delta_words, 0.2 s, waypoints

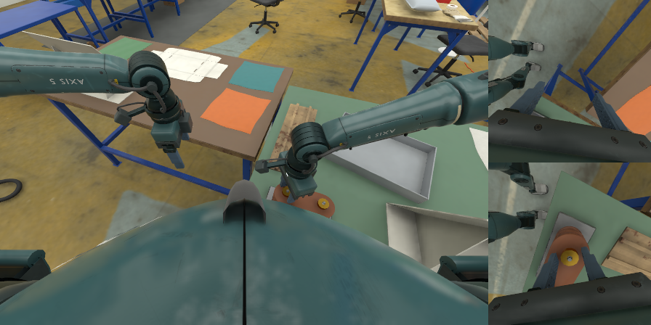R 123 475 233, 0 100 0, -27 0 96, 42. L -166 387 313, 0 100 0, -4 0 100, 86. Base. Head 0 55. Camera 1421, 0 82 57, 100 0 0

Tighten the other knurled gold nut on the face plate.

R right 0 tipaway 0 L right 0 B500500500 E500500
